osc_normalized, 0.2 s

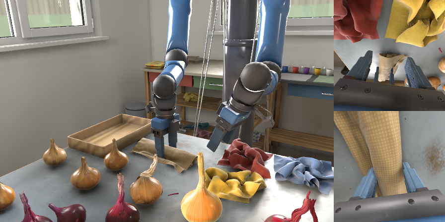R 551 34 17, 0 0 -100, -100 5 0, 55. L 550 232 95, 4 -42 -91, 100 -4 6, 70. Base. Camera 1262 589 452, -75 -58 -31, -60 80 -3

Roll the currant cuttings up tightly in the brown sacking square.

[-0.001, 0.000, 0.003, 0.000, 0.000, 0.000, -0.11, 0.000, 0.000, 0.000, 0.000, 0.000, 0.000, -0.49, 0.000, 0.000, 0.000]
